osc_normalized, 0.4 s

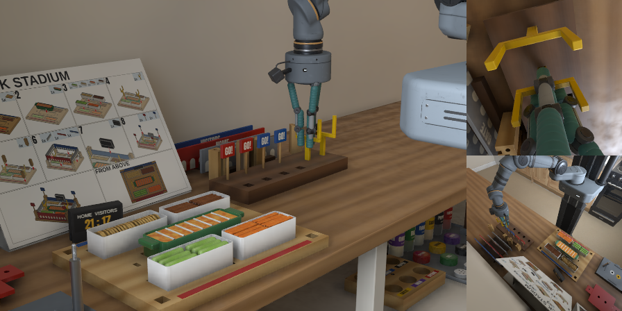R 617 -222 73, 0 -3 -100, -85 -52 1, 13. Base. Camera -331 960 456, 68 -68 -27, -71 -71 0

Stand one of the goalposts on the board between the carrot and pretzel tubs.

[0.000, 0.005, 0.155, 0.000, 0.000, 0.000, 0.85, 0.000, 0.000, 0.000]
